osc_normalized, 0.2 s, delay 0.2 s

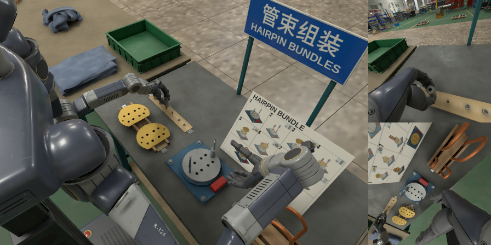R 449 -313 307, -1 95 -31, -7 -31 -95, 96, tips 15 -12 123, 21 106 124, 4 106 125, -13 107 122, -28 104 102. L 573 228 70, 24 -35 -91, -82 -57 0, 16, tips 15 -32 124, 24 -63 125, 7 -63 125, -10 -40 62, -21 -39 55. Base. Camera 71 -527 942, 42 50 -76, 77 -63 1

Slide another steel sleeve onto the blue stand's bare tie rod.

[0.000, 0.000, 0.000, 0.000, 0.000, 0.000, -1.00, 0.000, 0.000, 0.000, 0.000, 0.000, 0.000, 0.000, 0.000, 0.000, 0.000, 0.000, 0.000, 0.000, 0.000, 0.000, -0.118, -0.229, 0.107, 0.017, 0.005, -0.058, 0.98, 0.004, -0.016, -0.004, -0.001, 0.006, -0.001, -0.001, 0.008, -0.004, 0.000, -0.004, -0.008, -0.002, -0.004, -0.008, 0.000, 0.000, 0.000]
